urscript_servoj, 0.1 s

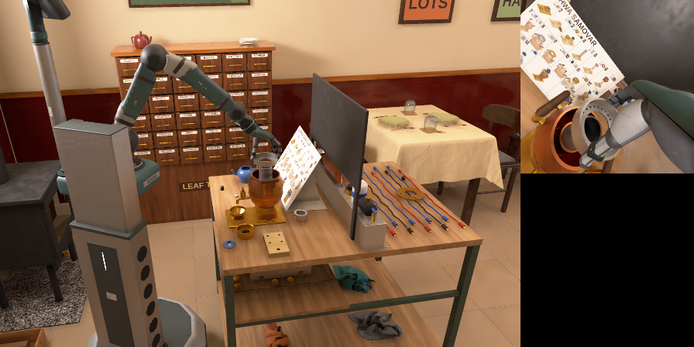R joints 60 20 113 8 -8, 346 -477 291, -5 -7 -100, 59 -81 2, 96, tips 16 -10 124, 21 102 126, 4 102 125. Torso joints 703. Base. Camera -1167 -1005 974, 85 31 -43, 34 -94 -1
servoj([1.0498, 0.3553, 1.9647, 0.1482, -0.1316])
rq_move(0)
set_thumb([0.016, -0.010, 0.124])
set_index([0.021, 0.102, 0.126])
set_middle([0.004, 0.102, 0.125])
set_torso([0.703])
set_base([0.000, 0.000, 0.0000])

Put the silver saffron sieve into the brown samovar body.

servoj([1.0492, 0.3657, 1.9590, 0.1535, -0.1426])
rq_move(39)
set_thumb([0.015, 0.001, 0.126])
set_index([0.021, 0.097, 0.127])
set_middle([0.004, 0.099, 0.125])
set_base([0.000, 0.000, 0.0001])
